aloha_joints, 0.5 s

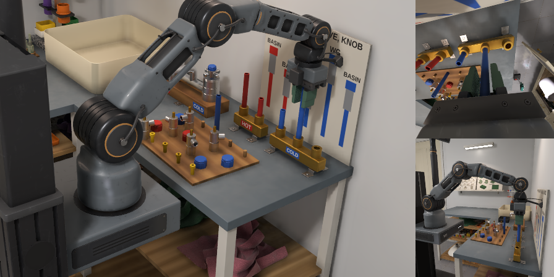R joints 2 45 66 0 70 -2, 634 -16 943, 1 1 -100, 0 -100 -1, 25. Torso joints 451. Base. Camera -546 -1057 1667, 56 67 -48, 79 -62 5
[0.030, 0.777, 1.145, 0.008, 1.213, -0.033, 0.26, 0.451, 0.000, 0.000, 0.000]

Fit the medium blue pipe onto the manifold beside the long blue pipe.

[0.032, 0.766, 1.129, 0.010, 1.243, -0.035, 0.26, 0.450, 0.000, 0.000, 0.000]
